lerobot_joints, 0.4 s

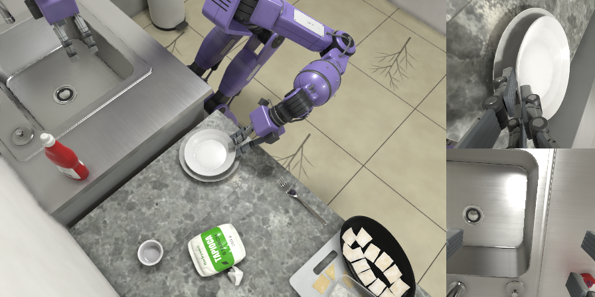R joints 149 45 -83 82 -63 98 -110, 571 63 308, 0 0 -100, 0 100 0, 128. L joints -22 34 63 129 97 -68 52, 309 477 45, 67 -26 -69, 65 -23 72, 2. Torso joints 334. Camera 660 854 1044, -28 -35 -90, -81 58 3
{"right_j1.pos": 148.6, "right_j2.pos": 45.2, "right_j3.pos": -82.8, "right_j4.pos": 81.7, "right_j5.pos": -62.9, "right_j6.pos": 98.4, "right_j7.pos": -109.7, "right_grip.pos": 100, "left_j1.pos": -22.4, "left_j2.pos": 34.3, "left_j3.pos": 62.9, "left_j4.pos": 129.3, "left_j5.pos": 96.6, "left_j6.pos": -68.0, "left_j7.pos": 52.0, "left_grip.pos": 1, "t1.pos": 333.8}

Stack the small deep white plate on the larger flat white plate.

{"right_j1.pos": 148.6, "right_j2.pos": 45.2, "right_j3.pos": -82.8, "right_j4.pos": 81.7, "right_j5.pos": -62.9, "right_j6.pos": 98.4, "right_j7.pos": -109.7, "right_grip.pos": 100, "left_j1.pos": -22.4, "left_j2.pos": 34.2, "left_j3.pos": 62.9, "left_j4.pos": 129.3, "left_j5.pos": 96.7, "left_j6.pos": -68.0, "left_j7.pos": 51.9, "left_grip.pos": 13, "t1.pos": 333.8}
